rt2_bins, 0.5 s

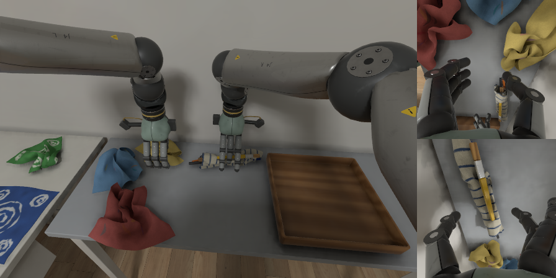R 652 -18 73, 1 0 -100, -100 0 -1, 97, tips 0 -60 145, 23 102 129, 0 55 146, -23 102 129. L 566 188 107, 0 0 -100, 100 2 0, 60, tips 0 40 145, 23 -37 147, 0 -38 146, -23 -38 147. Base. Camera 140 9 552, 75 7 -66, 9 -100 0

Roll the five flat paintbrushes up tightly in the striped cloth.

0 128 121 127 128 129 133 127 128 137 128 128 128 128 128 114 117 128 128 128 128 128 128 128 128 128 133 128 128 128 128 128 128 128 128 128 128 128 128 128 128 128
